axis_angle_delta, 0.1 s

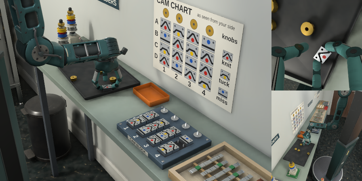R 248 288 24, -7 25 -97, 28 -92 -26, 41, tips 0 -28 152, 25 14 152, -26 15 153. Base. Camera 462 -976 729, -7 86 -50, 100 7 -1

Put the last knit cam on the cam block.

position: 0.0 0.0 -0.1; gripper: 2.7; thumb: 0.0 0.6 -0.2; index: -0.9 -0.5 -0.4; middle: 1.0 -0.6 -0.4
base: 0.0 0.0 0.0
